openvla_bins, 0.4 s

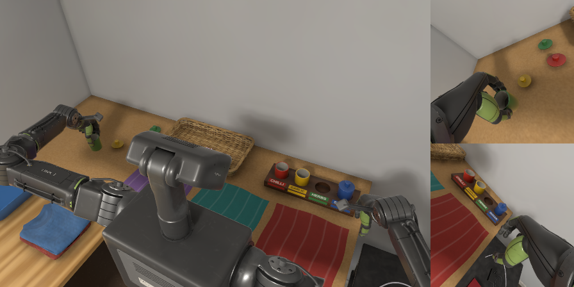R 413 226 968, 5 74 67, 24 -66 72, 43, tips 15 18 124, 24 76 126, 6 76 125, -10 40 66, -22 39 59. L -485 -20 1374, 4 75 66, 2 66 -75, 42, tips 15 -17 124, 23 -73 125, 5 -75 125, -10 -41 57, -22 -41 51. Base. Camera 971, -5 -75 -66

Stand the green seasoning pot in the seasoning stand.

128 128 128 128 128 128 115 128 128 128 128 128 128 128 128 128 128 128 128 128 128 128 187 124 102 130 144 142 73 128 128 128 128 128 128 128 128 128 128 128 128 128 127 127 128 128 128
